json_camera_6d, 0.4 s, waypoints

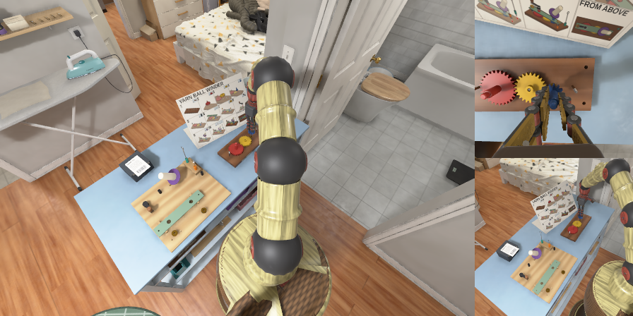R 85 -176 1153, 0 56 83, 65 -63 43, 15. Base. Camera 967, 0 -56 -83
{"arm": {"position": [0.085, -0.176, 1.153], "rotation": [-0.764, -0.534, 0.363, 0.646, -0.631, 0.430], "gripper": 0.015}, "base": [0.000, 0.000, 0.000]}

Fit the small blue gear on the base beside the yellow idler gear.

{"arm": {"position": [0.085, -0.171, 1.162], "rotation": [-0.766, -0.535, 0.357, 0.643, -0.633, 0.431], "gripper": 0.009}, "base": [0.000, -0.001, 0.000]}
